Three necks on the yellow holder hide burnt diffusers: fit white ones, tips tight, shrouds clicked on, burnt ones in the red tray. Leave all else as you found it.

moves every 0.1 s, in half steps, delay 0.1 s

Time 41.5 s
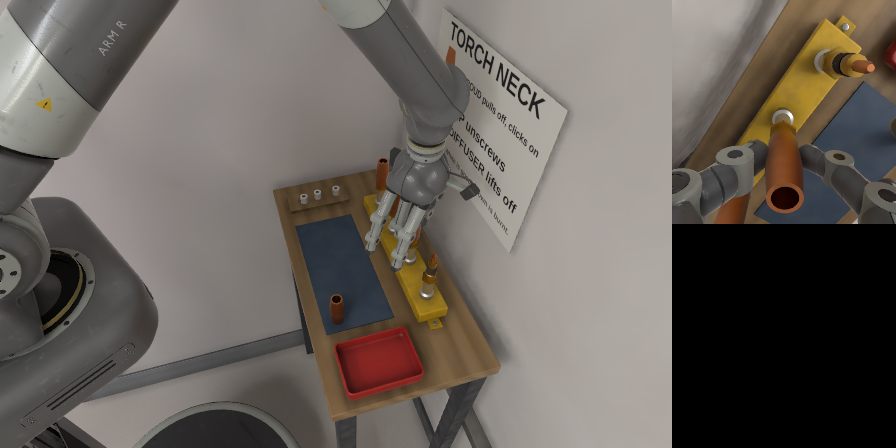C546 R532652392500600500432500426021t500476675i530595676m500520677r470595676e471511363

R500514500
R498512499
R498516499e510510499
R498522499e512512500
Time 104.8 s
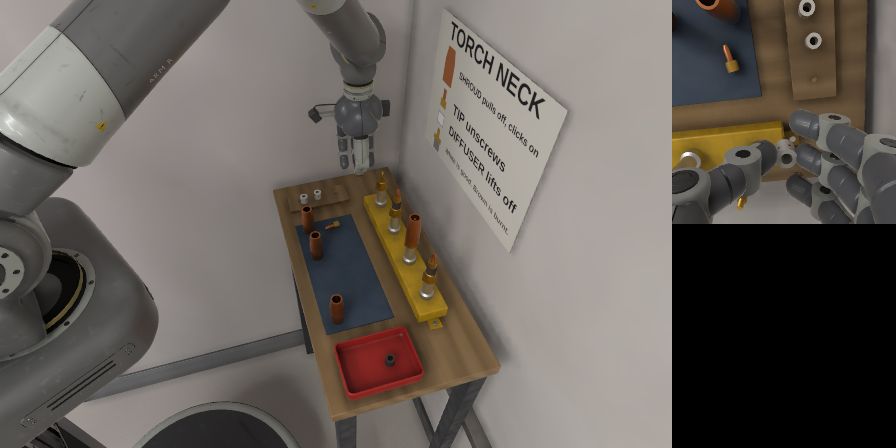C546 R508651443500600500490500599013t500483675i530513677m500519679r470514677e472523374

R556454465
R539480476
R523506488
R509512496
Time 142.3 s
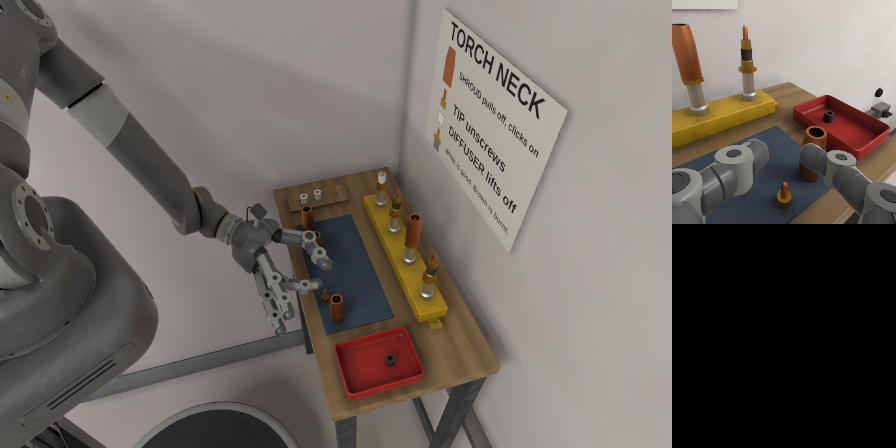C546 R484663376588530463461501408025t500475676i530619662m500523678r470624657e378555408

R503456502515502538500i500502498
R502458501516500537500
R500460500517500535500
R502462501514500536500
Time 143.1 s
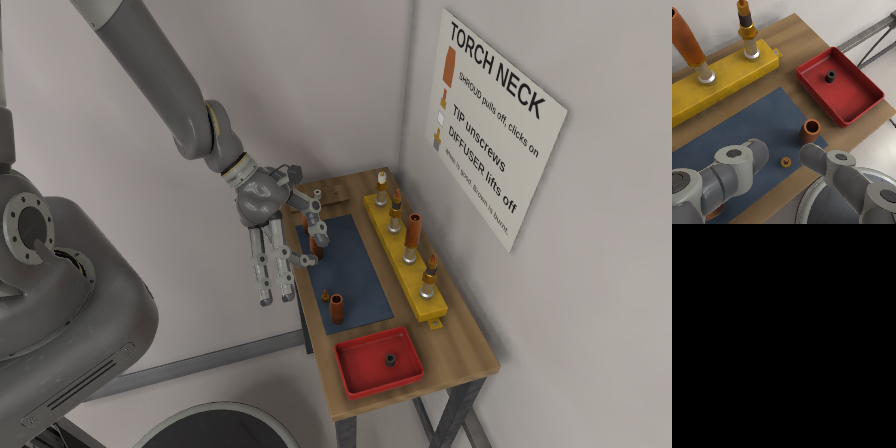C546 R484646376558578476461501408025t500475676i530625657m500523678r470624657e408501384

R506472501512502527500
R504476500510500524500
R501476503508500523500
R501476503510500524500
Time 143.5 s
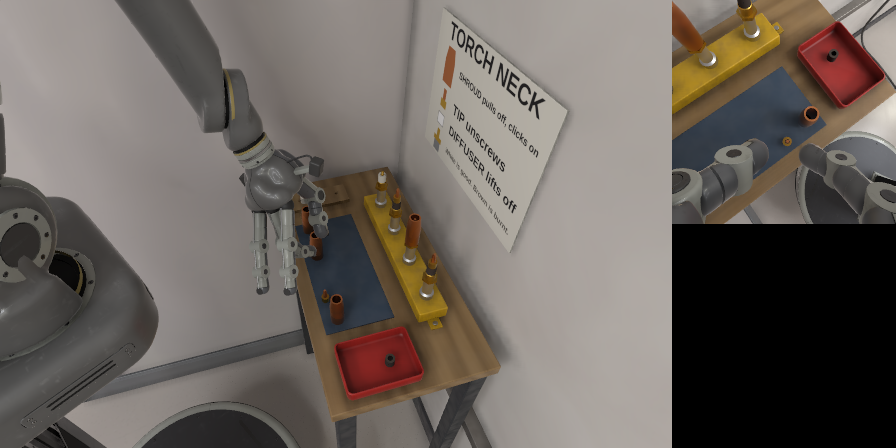C546 R484640377541590483461500408025t500475676i530625657m500523678r470624657e424487365

R504478500510500524500
R503482499507500520500
R500488500506500515500
R499492502505500512500
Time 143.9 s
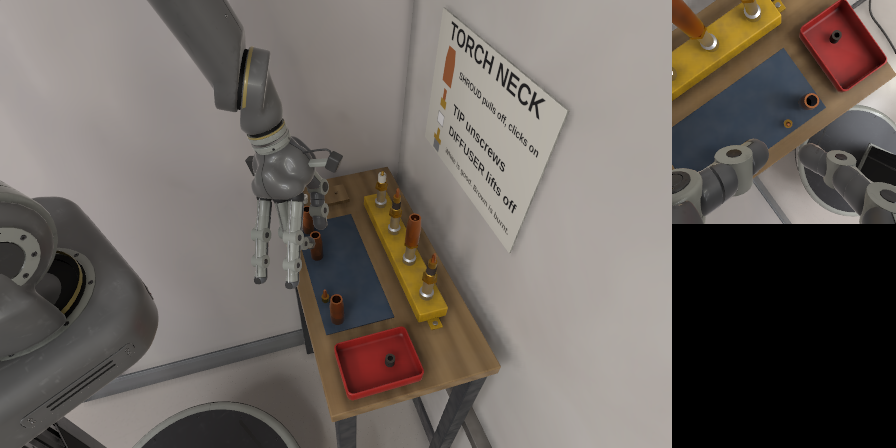C546 R484636377527595488461500408025t500475676i530625657m500523678r470624657e433482350

R502492501506500510500
R503492499504500509500
R500492500504500509500e518498476
R499492502504500509500e521498471
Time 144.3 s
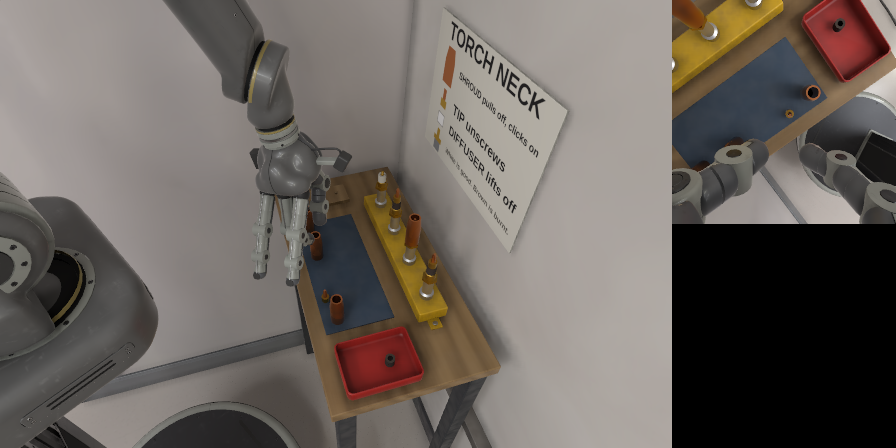C546 R484633377519598492461500408025t500475676i530625657m500523678r470624657e436481345

R500492500504500509500e522498469
R501494498503500511500e528500467
R501494498503500511500e532502463
R502490501504500509500e531502458
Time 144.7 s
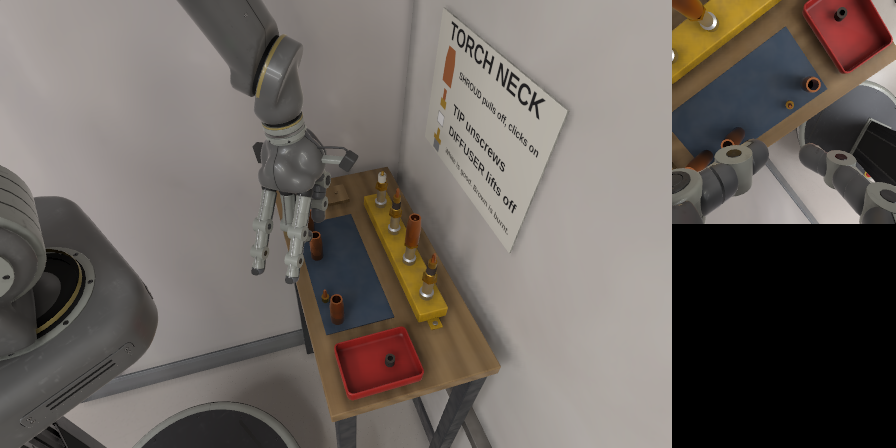C546 R484632377512599495461500408025t500475676i530625657m500523678r470624657e441481338

R502488501506500510500e531504453
R502488501506500510500e534506453
R502490501505500512500e537510452
R502492501505500512500e535512455
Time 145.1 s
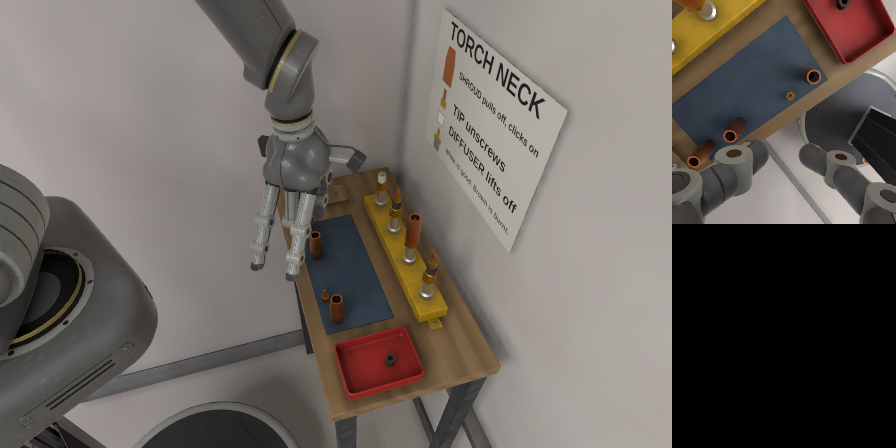C546 R484629378505600498461500408025t500475676i530625657m500523678r470624657e447482329

R503494499e521508471
hold
hold
hold
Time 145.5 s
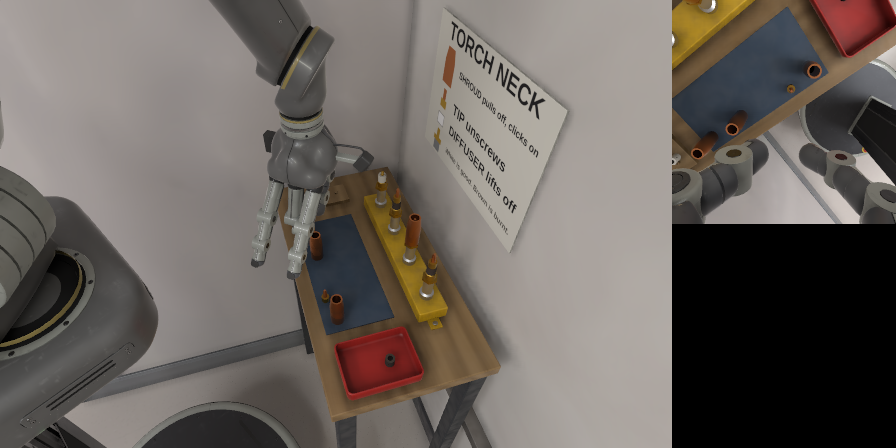C546 R484628378500600500461500408025t500475676i530625657m500523678r470624657e452483322

Rm500501500
Rt500490503i500495504m500510503r500496504
Rt500468507i500485512m500530506r500485512
Rt500446504i500475517m500551504r500474518
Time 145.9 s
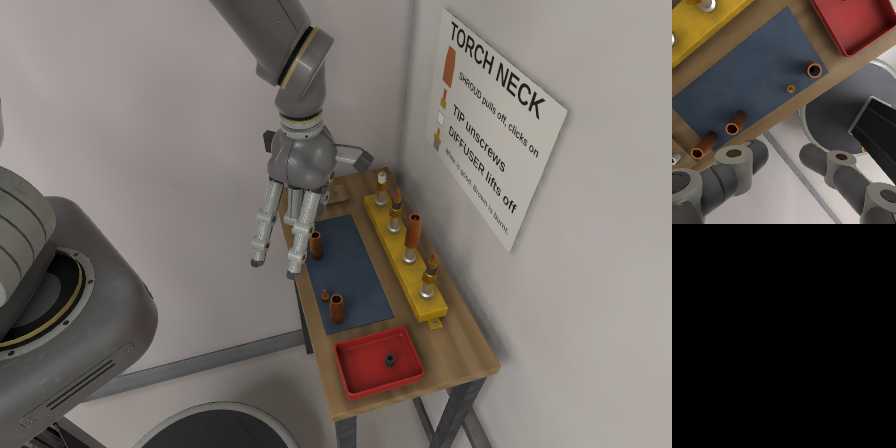C546 R484628378500600500461500408028t500474677i530624658m500525679r470624657e452483322

Rt500442497i500472517m500552499r500475516
Rt500459494i500478511m500537495r500479511
Rt500478494m500522494r500487505
Rt500488496i500495502m500511496
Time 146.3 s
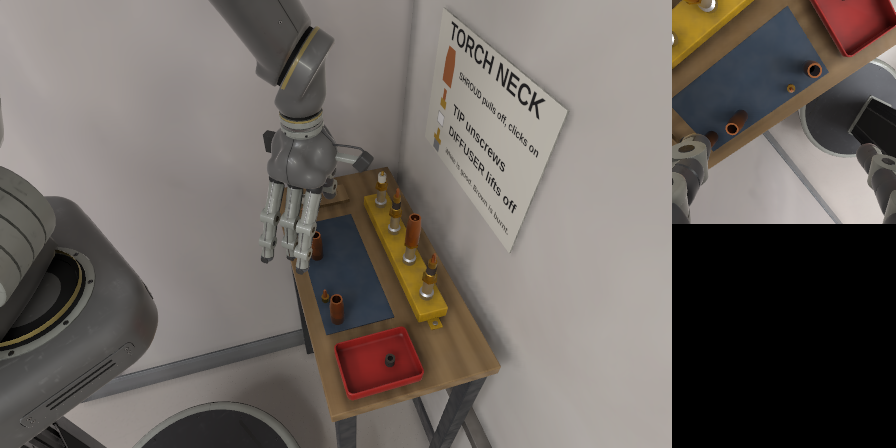C546 R484628378500600500461500408138t500418680i530596676m500579682r470598675e452483322

hold
Rt500496498
hold
R501500498
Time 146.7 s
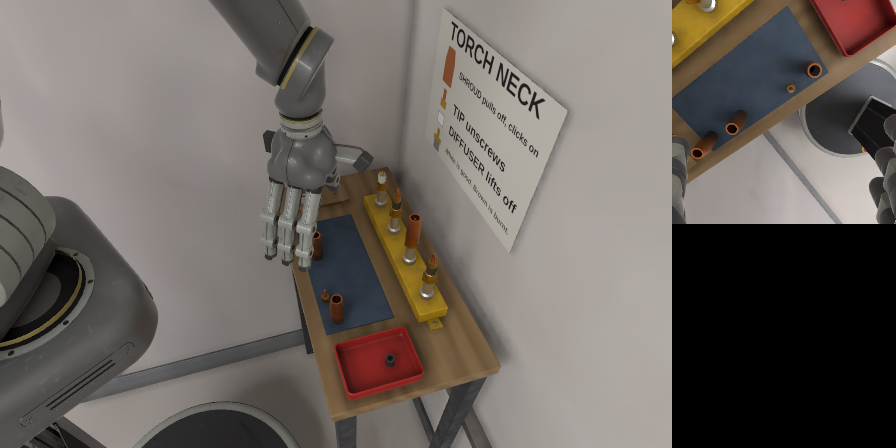C546 R484628378500600500461500408152t500407676i530591678m500590678r470590678e452483322

R505500496499498497500
R508502491498494496500
R510502490498492495500
R513502489498492495500
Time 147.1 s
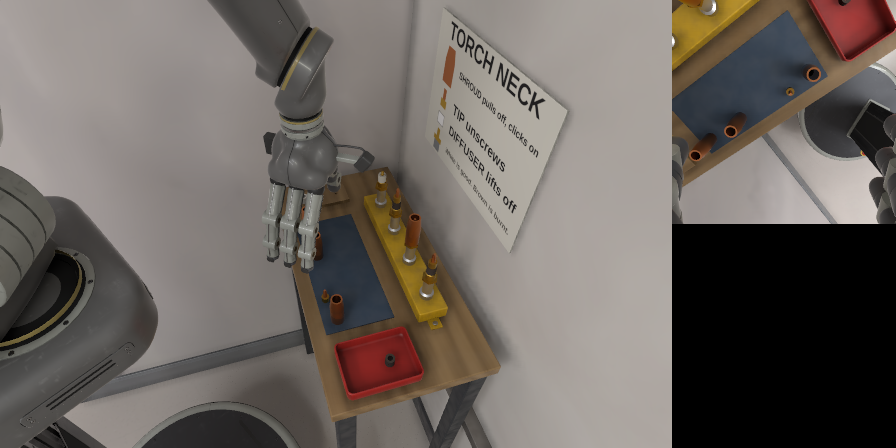C546 R485628377501600500462500407152t500407676i530591678m500590678r470590678e452483322

R515500486497490494500e500500491
R517500482498488492500e501500489
R521502480498488492500e498498495
R521502480496486491500e498498496
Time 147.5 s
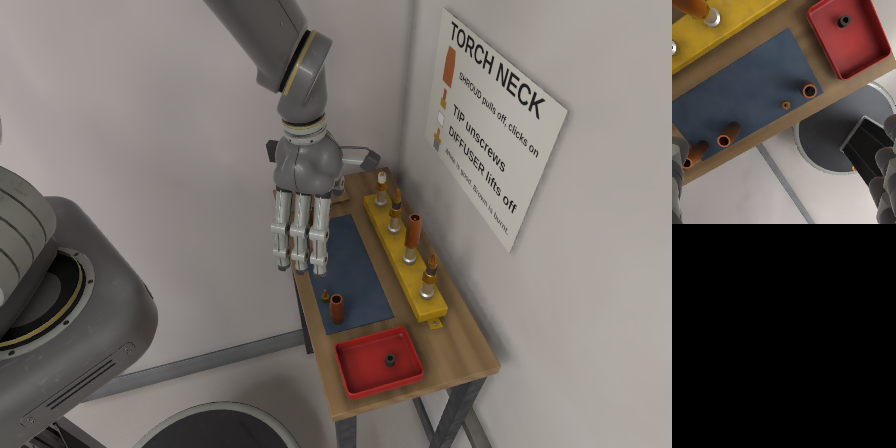C546 R489628374506600498470500404152t500407676i530591678m500590678r470590678e452483321

R523500481494484490500e496498495
R524500477495482488500e494498494
R525500475495480488500e495498493
R527498476494478487500e495498493
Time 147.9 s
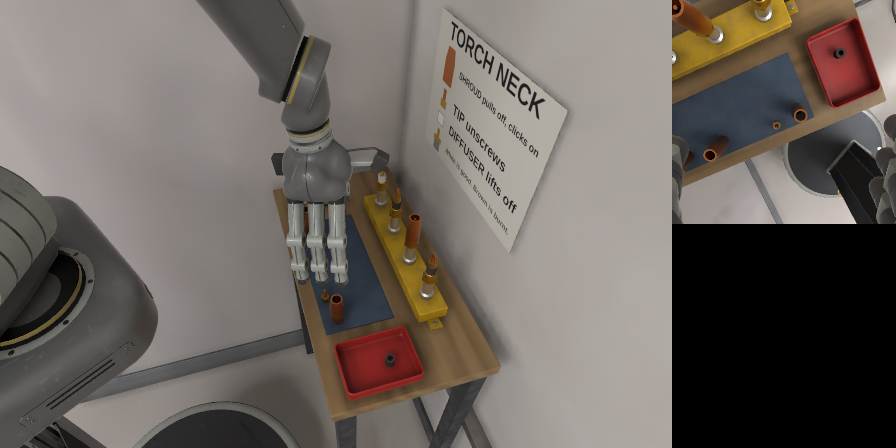C546 R494629369514599496482499402152t500407676i530591678m500590678r470590678e451483320

R527498476494476487500e494498494
R527498476494476487500e494496494
R527496476494474487500e495498493
R527496476494472487500e493498492
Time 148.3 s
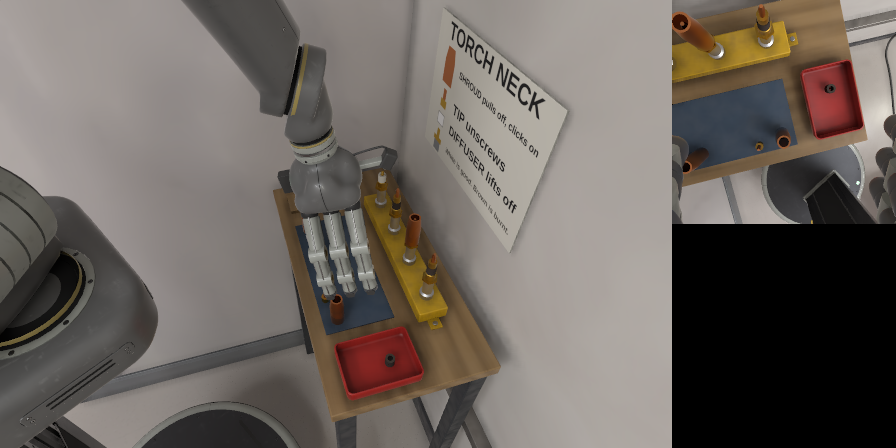C546 R500628363524597495501495400152t500407676i530591678m500590678r470590678e450482318

R526496478492472486500e492498493
R525496480491470488500e492498493
R524494482491470488500e492498493
R523494481491468488500e492496491
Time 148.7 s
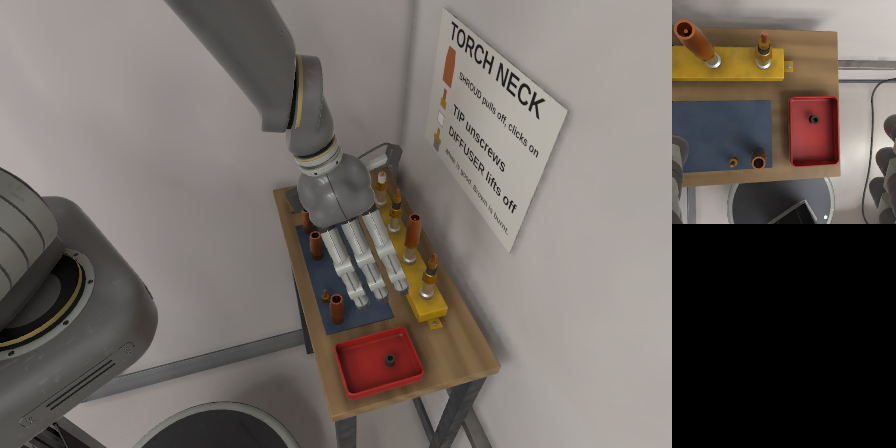C546 R507628359534594496522488403152t500407676i530591678m500590678r470590678e449482316

R519494483491466488500e492496491
R515496486491466488500e492496491
R511496488490464490500e492496491
R511496488490464490500
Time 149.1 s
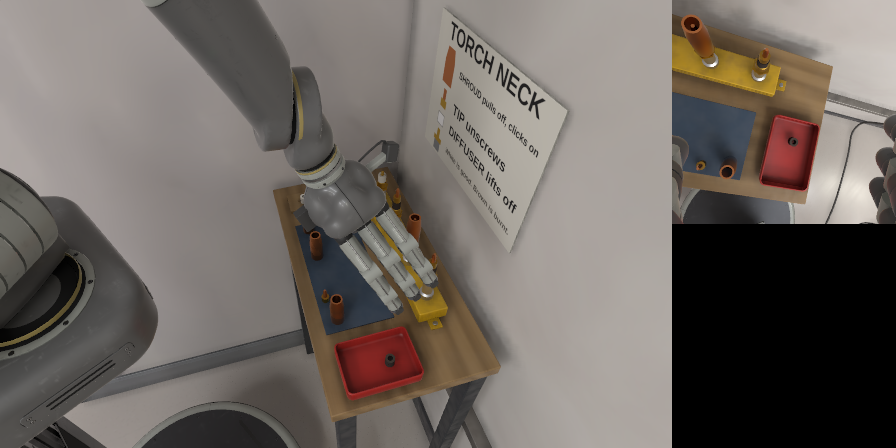C546 R511626355541591499542479412152t500407676i530591678m500590678r470590678e448481313

R509496489490464490500
R505498491489462491500
R505498491488462493500
R508498493490462494500
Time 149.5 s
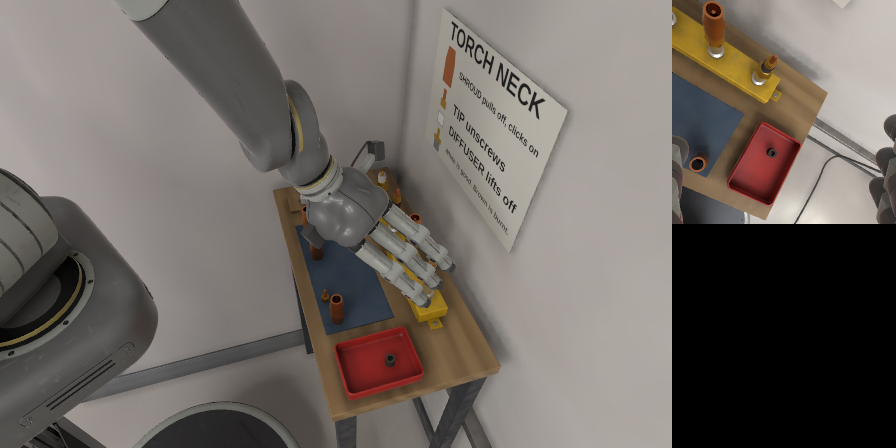C546 R513626353548587505566468432152t500407676i530591678m500590678r470590678e446481312

R513498494490462494500e494498494
R512500491490462494500e495498497
R507500492489460496500e495498497
R500502496488460498500e498498496
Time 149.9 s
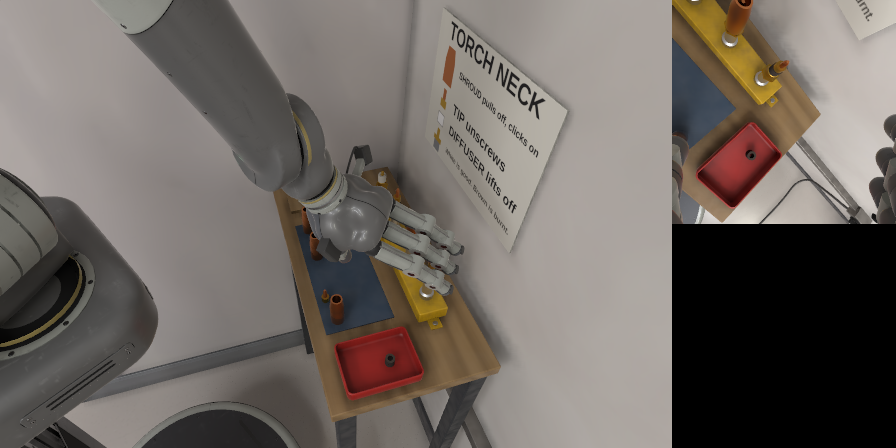C546 R515626351550586512581459458152t500407676i530591678m500590678r470590678e445480310

R496506502489460499500
R492508514490460501500e505502503
R486510529491458504500e504502514
R478508552494454506500e507502516
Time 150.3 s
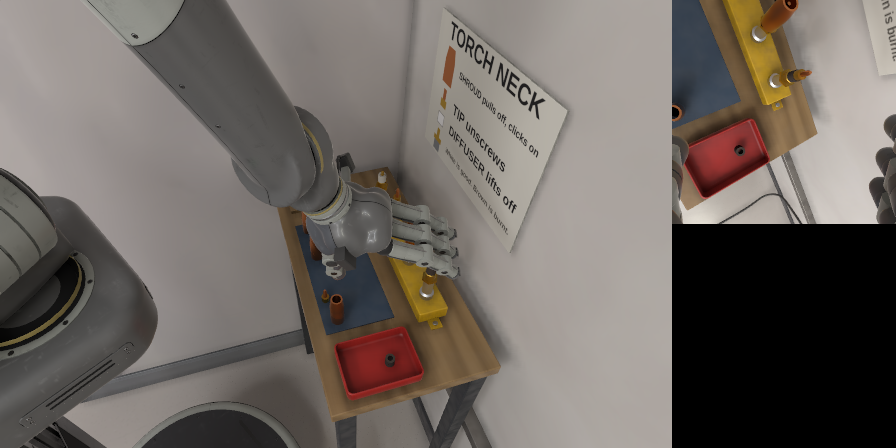C546 R515627352545587520589456489152t500407676i530591678m500590678r470590678e445480310

R468508565495452509500
R462508563494454510500
R459508557492456509500
R457508547490456510500
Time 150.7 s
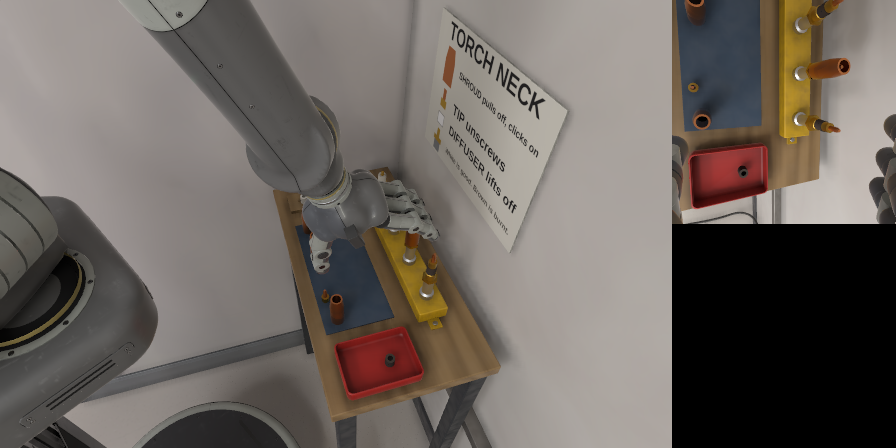C546 R508629365531591529589462524152t500407676i530591678m500590678r470590678e447481314

R460508537490458510500
R463508529488460509500e512506511
R465508521487462506500e511506513
R469508514487466506500
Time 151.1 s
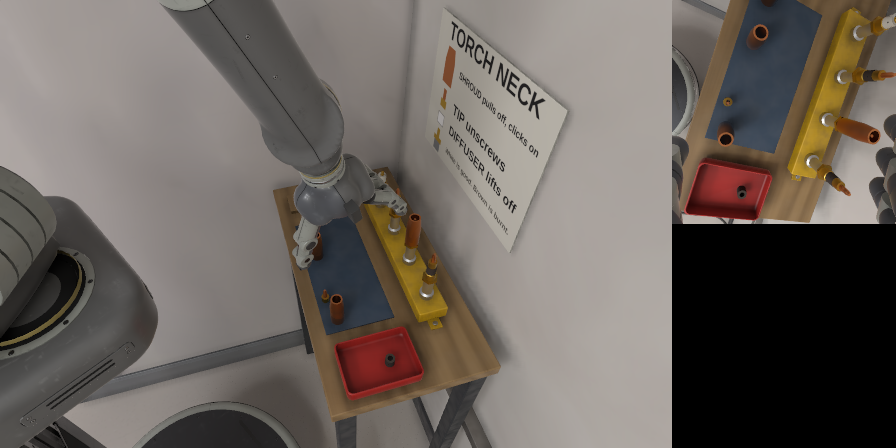C546 R498631374515595528579471555152t500407676i530591678m500590678r470590678e449482319

R472506509487468506500
R476504505485470506500
R481504501485472503500
R484504500486474501500e504504514
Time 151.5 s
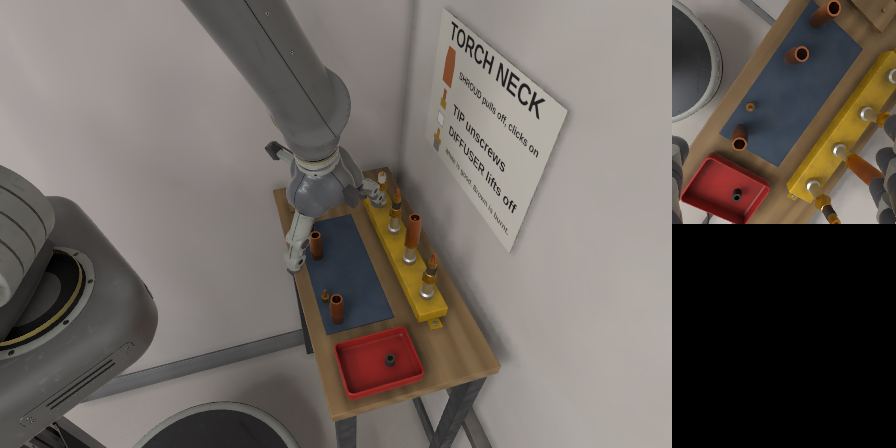C546 R492632376505598521563481575152t500407676i530591678m500590678r470590678e450482323

R487502499487478502500
R491502495487480502500
R494500494487480502500
R495500497488484500500
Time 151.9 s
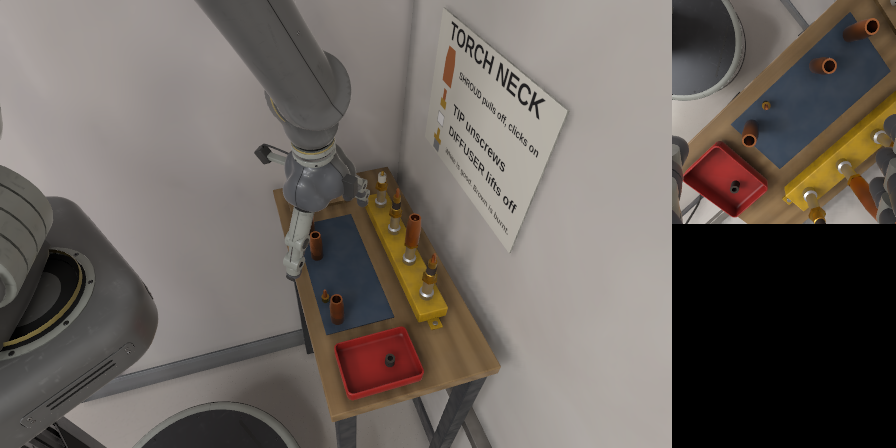C546 R489633375500599511548490587152t500407676i530591678m500590678r470590678e450483326

R496500495489486499500
R498500496491488500500
R499500497493490501500
R499500497496494500500
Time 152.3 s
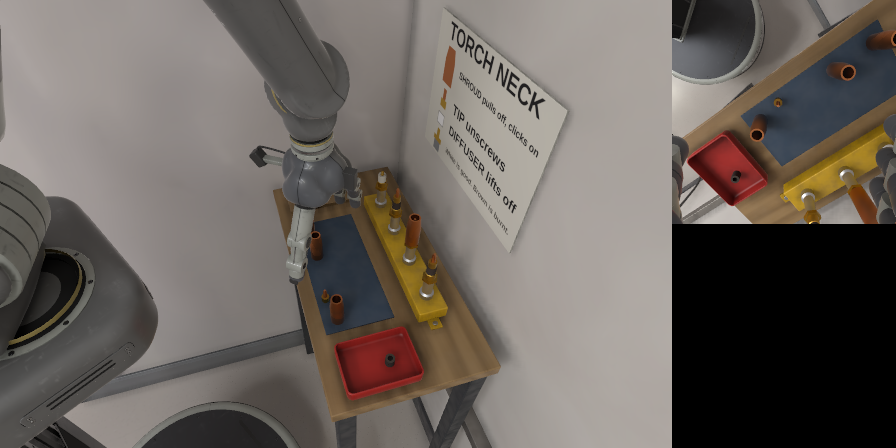C546 R488633374500600504538496592152t500407676i530591678m500590678r470590678e450483329

R499498497497496498500
hold
hold
hold
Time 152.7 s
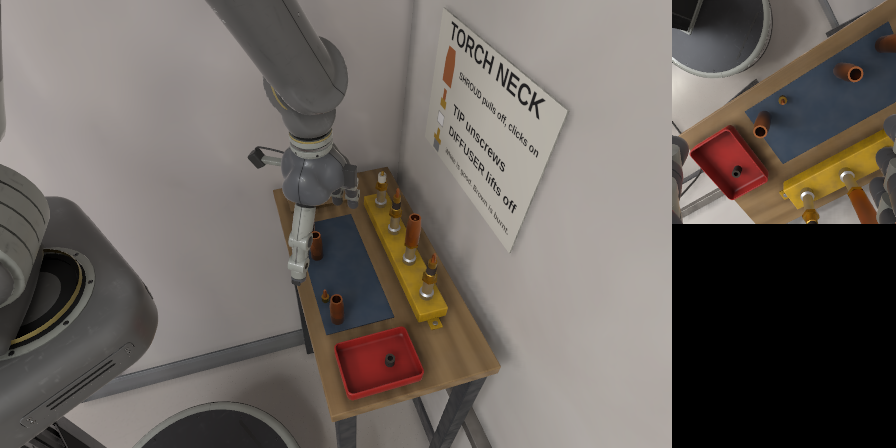C546 R488633373500600500534499594152t500407676i530591678m500590678r470590678e450483330

R500504500t500503500i500497500m500497500r500497500
R500508500t500512500i500489500m500489500r500488500
R500512500t500513500i500488500m500488500r500487500
R500514500t500511500i500489500m500489500r500488500
